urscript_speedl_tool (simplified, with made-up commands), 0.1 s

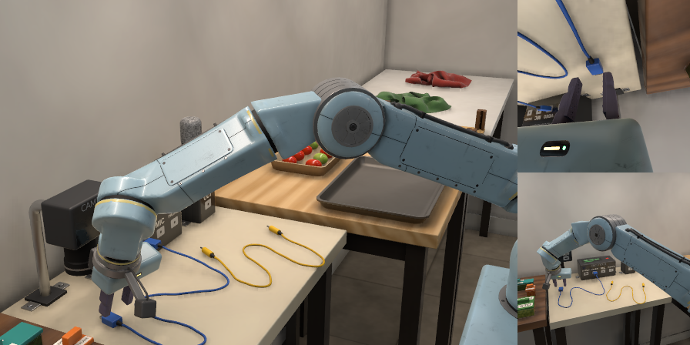R -237 531 848, -27 94 21, -62 0 -78, 33. Base. Camera 554, 0 34 94, 100 1 0

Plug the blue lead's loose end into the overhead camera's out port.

speedl(in_tool([-0.001, -0.005, 0.028, -0.01, 0.00, -0.05]), a=5)
rq_move(137)
set_base([0.000, 0.000, 0.00])
